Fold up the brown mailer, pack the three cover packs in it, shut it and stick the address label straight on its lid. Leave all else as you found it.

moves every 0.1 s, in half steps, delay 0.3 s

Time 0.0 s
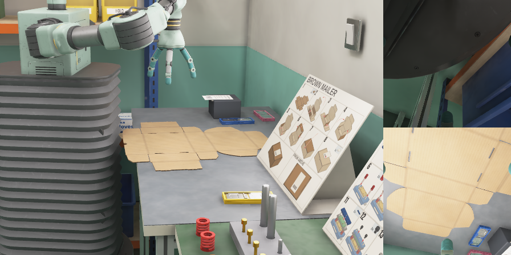C515 R485573681500600500505500600142t500418647i571541647m429541647e462531617 L395738780512599499408512536142t500582647i571459647m429459647e347623790

R498498500 L500498500
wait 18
B499497501
B497490504
B495480508
B493470512
B491461516
B489453520
B487446523
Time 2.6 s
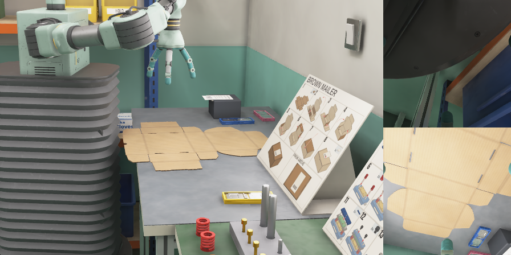C515 R485573679500600499504501600142t500418647i571541647m429541647e462531614 L393738776512599499407512535142t500582647i571459647m429459647e345623785

B486441524
B485438526
B485435527
B485434527
B485435527
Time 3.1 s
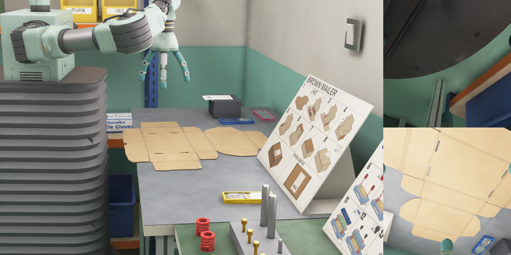C515 R480573658500600500495500600142t500418647i571541647m429541647e464531589 L380738747512599500404512527142t500582647i571459647m429459647e330623748

B486437526
B486441524
B487447522
B489454519
B491462516
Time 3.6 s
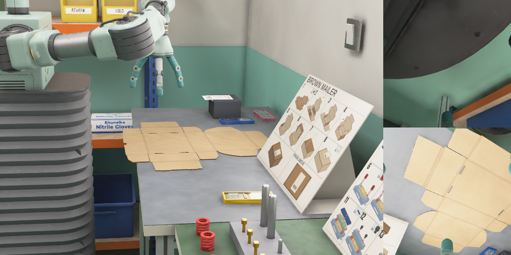C515 R477573635500600500486500599142t500418647i571541647m429541647e467531569 L370738715512599502402512518142t500582647i571459647m429459647e321623716

B493471512
B495481508
B498491504
L498500502
hold
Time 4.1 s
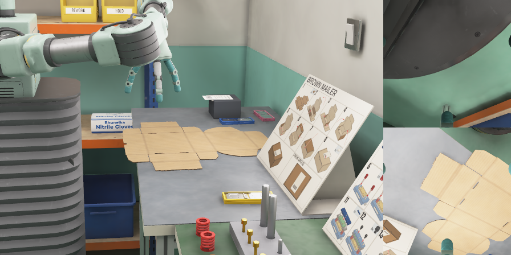C515 R477573619500600500479500598142t500418647i571541647m429541647e471531552 L364738691512599503401512512142t500582647i571459647m429459647e315623689

hold
hold
R496502500500488500500t500502500i499499500m501499500 L519492525507508490500t500499500i499501500m501501500
R494508506500478500500t500510500i492495500m508495500 L539486554515516483500t500490500i492505500m508505500
R493512510500470500500t500512500i490494500m510494500 L560478579521526473500t500488500i490506500m510506500
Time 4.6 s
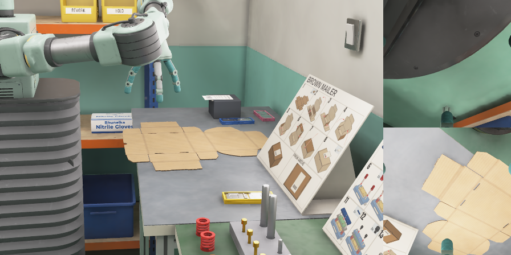C515 R477573618500600500478500598142t500418647i571541647m429541647e472531550 L363738689512599502401512511142t500582647i571459647m429459647e315623686

R491514510500468500500t500510500i491495500m509495500 L573472586524532467500t500489500i491505500m509505500
R491514510500468500500t500507499i491495499m509495499 L581462586524538463500t500493499i491505499m509505499
R492514508500468500500t500506500i491495500m509495500 L588454581524542461500t500494500i491505500m509505500
R494514508500468500500t500505500i491495500m509495500 L588444569522546459500t500495500i491505500m509505500
R494512508500468500500t500506500i490494500m510494500 L589438559520550459500t500494500i490506500m510506500
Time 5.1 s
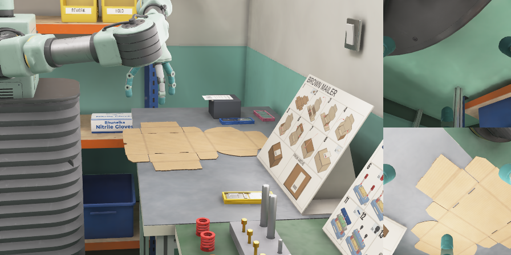C515 R476575619500600500461500592122t500431647i560534647m440534647e472531551 L375734703530595512408525529122t500569647i560466647m440466647e315622695

R494512508500468498500t500507500i490494500m510494500 L584434545518556461500t500493500i490506500m510506500
R492512508502468498500t500508500i490494500m510494500 L576430532516560463500t500492500i490506500m510506500
R492514508502468500500t500508500i490494498m510494498 L565430518512564467500t500492500i490506498m510506498
R492514508500468500500t500508500i490494494m510494494 L554430505510568470500t500492500i490506494m510506494
R492514508500468500500t500508500i490494490m510494490 L536434494507572476500t500492500i490506490m511506490
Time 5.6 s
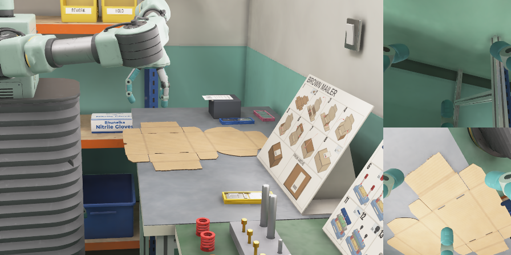C515 R475579621500600500439500579093t500441647i545526647m455526647e472532552 L396721717561579508437542566093t500559647i545474647m455474647e316619712

R492514508500468500500t500508500i489494488m511494488 L519438485507576480500t500492500i489506488m511506488
R492514506502468500500t500512494i496498494m504498494 L499444482505578486500t500488494i496502494m504502494
R492514506502468500500t500512490i497498495m503498495 L479448481504580492500t500488490i497502495m503502495
R494514506502468498500t500511488i498499498m502499498 L455454486502582500500t500488488i498501498m502501498
R494516506502470498500t500510494i497498498m503498498 L442458491506582506500t500490494i497502498m503502498
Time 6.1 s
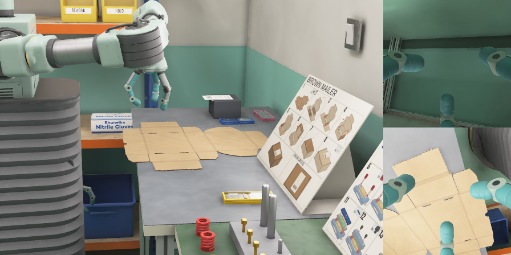C515 R473583623500600500421500561059t500454647i529516635m471516635e473533553 L406706716571566475491544589059t500546647i529484635m472484635e323609737

R494516508502470498500t500510499i488493494m512493494 L460448506520576507500t500490499i488507494m512507494
R492514508502470500500t500498502i499500500m501500500 L489438515532566502500t500502502i499500500m501500500
R494510506502474500500t500499497 L509438519534550498500t500501497m498498501
R494508502502480500500t500498497 L513450515528536498500t500502497e565432554
R494508500500484498500t500501497i503502501m497502501 L511458511522530497500t500499497i503498501e556446537
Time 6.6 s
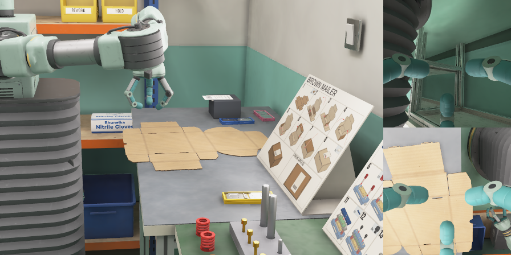C515 R472586625500600501409500543041t500470636i524514632m476514632e473535554 L397697712547568444540540583040t500529636i524486632m476486632e335596756

R494506502500486498500t500501499 L512462509520528497500e558450531
R496504502502486498500 L510464509518526497500m499500500e561448529
R496504502502488500500 L508468508516522499500e555456523
R496504500502490500500 L506470506516520499500e537464516
R496504502500490500500 L508472504516520499500e517472511
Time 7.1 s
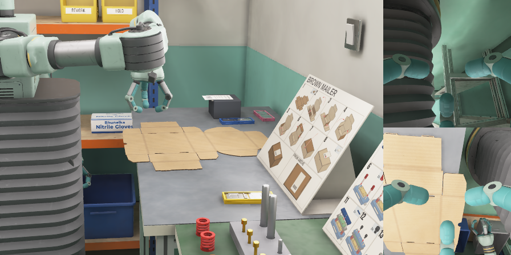C515 R471589626501600502404500527044t500469633i526515633m474515633e474535555 L399686716532579448565521573044t500530633i526485633m475485632e351580769

R496504502502490500500 L508472502516520499500e500482506
R496504502502490500500 L508472504516520497500e492486504
R496506502502486500500 L510464507520526497500e492484504
R494510504502478498500 L515448511530538496500
R494514506502472498500 L521432517540550494500
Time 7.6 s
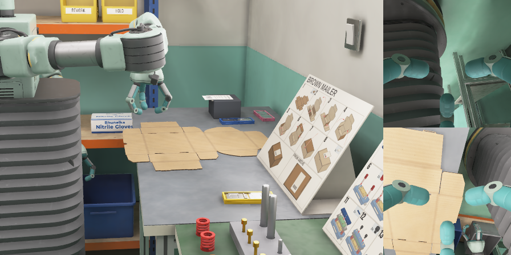C515 R471590627500600503402500518044t500470633i526515633m474515633e474536555 L401680718525585454577512563044t500530633i526485633m474485632e357572772

R492516506504470498500 L523422519544556494500
R492518508504468498500 L525418519546560494500
R492518508504468498500 L527414519546560496500
R492518508504468498500 L529406520544560496500
R492518508504470498500 L533396518540556500500
